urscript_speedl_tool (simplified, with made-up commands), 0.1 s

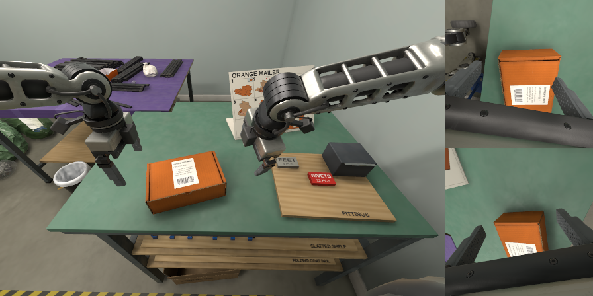R 79 321 336, -10 93 36, 26 38 -89, 110. L -243 330 302, -1 100 0, -2 0 100, 110. Base. Head -15 43. Camera 522, 0 68 74, 100 0 0

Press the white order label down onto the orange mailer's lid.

halt
